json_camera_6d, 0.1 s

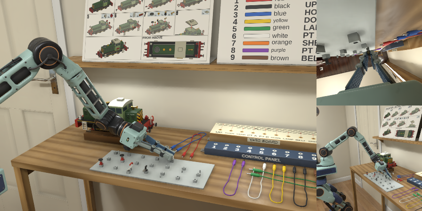R 37 180 1193, 87 45 -22, 38 -30 87, 11. Base. Camera 1376, -5 -95 -31
{"arm": {"position": [0.037, 0.180, 1.193], "rotation": [-0.324, 0.842, 0.432, 0.379, -0.303, 0.874], "gripper": 0.011}, "base": [0.000, 0.000, 0.000]}

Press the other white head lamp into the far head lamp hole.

{"arm": {"position": [0.037, 0.171, 1.190], "rotation": [-0.324, 0.842, 0.432, 0.379, -0.303, 0.874], "gripper": 0.000}, "base": [0.000, 0.000, 0.000]}
